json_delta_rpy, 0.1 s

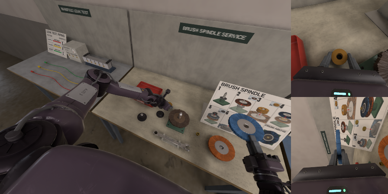R 477 -299 226, 97 26 0, 0 0 -100, 12. L 651 96 23, 59 -34 -73, -50 -87 0, 51. Base. Camera 126 33 707, 57 29 -77, 45 -89 0

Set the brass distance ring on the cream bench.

{"right": {"grip": 0.00}, "left": {"position": {"x": -0.2, "y": 0.1, "z": -1.0}, "grip": 0.36}}
